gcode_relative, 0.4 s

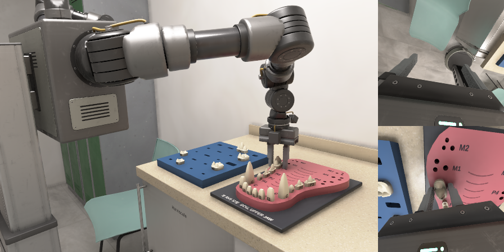R 560 -339 48, 0 0 -100, 24 -97 0, 35. L 413 457 268, 0 0 -100, 0 -100 0, 110. Base. Camera -233 -853 400, 62 75 -23, 76 -65 -5

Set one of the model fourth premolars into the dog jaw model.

T1 G91 G1 X-0.1 Y0.0 Z24.1
